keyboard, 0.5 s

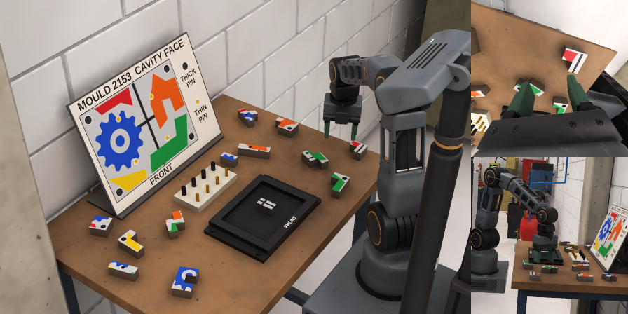R 254 1083 1488, 0 100 0, 99 0 -17, 58. Base. Camera 1165, -1 62 79, 100 2 0

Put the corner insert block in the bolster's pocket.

> d42 f24 w10 e22
